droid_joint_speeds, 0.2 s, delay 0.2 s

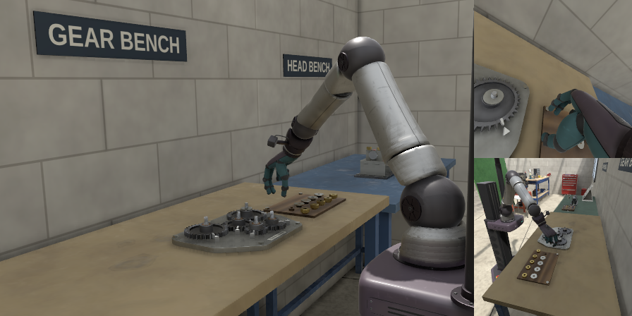R joints 26 35 -9 83 31 29 -38, 603 -291 927, 0 0 -100, 96 -29 0, 44, tips 15 17 125, 24 76 126, 6 76 126, -10 40 65, -22 40 58. Torso joints 598. Base. Camera -191 924 1241, 61 -78 -14, -79 -61 -3

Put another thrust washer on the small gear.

[0.25, 0.21, 0.06, -0.18, 0.12, 0.02, -0.20, 0.54, 0.000, 0.000, 0.000, 0.000, 0.000, 0.000, 0.000, 0.000, 0.000, 0.000, 0.000, 0.000, 0.005, -0.005, 0.006, -0.003, 0.000, 0.000, 0.00]
